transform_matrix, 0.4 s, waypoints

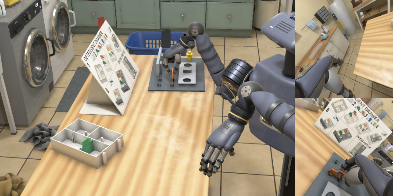R 61 -628 955, 0 0 -100, 74 -67 0, 2, tips 15 38 125, 24 55 125, 6 53 126, -10 40 66, -21 39 60. L 465 65 1062, 0 0 -100, -100 0 0, 96, tips 15 12 123, 21 -106 124, 4 -106 125, -13 -107 122, -28 -104 102. Base. Camera 1242 797 1909, -50 -70 -51, -79 61 -4
right matrix: 0.671 0.741 0.002 0.061 0.741 -0.671 -0.005 -0.628 -0.002 0.004 -1.000 0.955; gripper: 0.002; thumb: 0.015 0.038 0.125; index: 0.024 0.055 0.125; middle: 0.006 0.053 0.126; ring: -0.010 0.040 0.066; little: -0.021 0.039 0.060
left matrix: 0.000 -1.000 0.000 0.465 -1.000 0.000 0.000 0.065 0.000 0.000 -1.000 1.062; gripper: 0.096; thumb: 0.015 0.012 0.123; index: 0.021 -0.106 0.124; middle: 0.004 -0.106 0.125; ring: -0.013 -0.107 0.122; little: -0.028 -0.104 0.102
base: 0.000 0.000 0.000

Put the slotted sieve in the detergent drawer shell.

right matrix: 0.671 0.741 0.001 0.061 0.741 -0.671 -0.005 -0.628 -0.002 0.004 -1.000 0.955; gripper: 0.000; thumb: 0.015 0.045 0.123; index: 0.023 0.052 0.125; middle: 0.006 0.049 0.124; little: -0.021 0.040 0.059
left matrix: 0.000 -1.000 -0.001 0.466 -1.000 0.000 0.000 0.065 0.000 0.001 -1.000 1.062
